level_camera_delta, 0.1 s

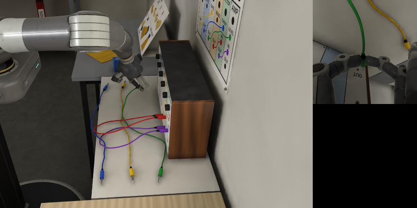R -63 756 1240, 22 92 31, -69 -8 72, 6, tips 0 -18 159, 30 103 173, 0 11 161, -30 95 177. Camera 835, 2 57 82, 100 -3 0

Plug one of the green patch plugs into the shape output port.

R504499467500526500494t500516490i500505497m500476484r500500500
